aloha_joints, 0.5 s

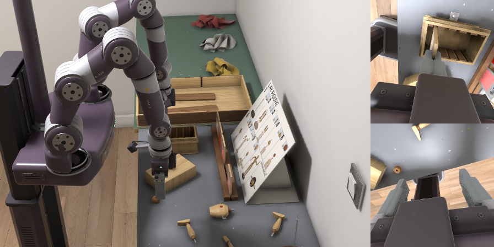R joints -12 16 28 124 0 12 12, 325 -130 1005, 0 0 -100, 0 -100 0, 94. L joints 27 13 49 111 -42 7 111, 288 328 953, -1 8 -100, 99 12 0, 4. Torso joints 820. Base. Camera 481 -1432 2114, -5 83 -56, 100 5 -2
[0.478, 0.233, 0.851, 1.939, -0.735, 0.121, 1.943, 0.04, -0.218, 0.281, 0.485, 2.161, 0.000, 0.215, 0.218, 1.00, 0.820, 0.000, 0.000, 0.000]

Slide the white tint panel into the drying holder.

[0.565, 0.444, 0.871, 1.823, -0.716, 0.004, 1.839, 0.00, -0.218, 0.279, 0.486, 2.164, 0.000, 0.214, 0.217, 1.00, 0.820, 0.000, 0.000, 0.000]
